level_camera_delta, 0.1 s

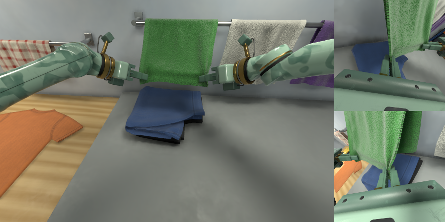R 126 238 481, -59 47 66, 80 21 56, 8. L -82 240 500, 69 48 54, 69 -21 -69, 4. Base. Head 5 38. Camera 1257, 0 62 79, 100 0 0

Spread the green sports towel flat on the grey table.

R498485470490500501497 L497487470491500501496 B500500500 E500500
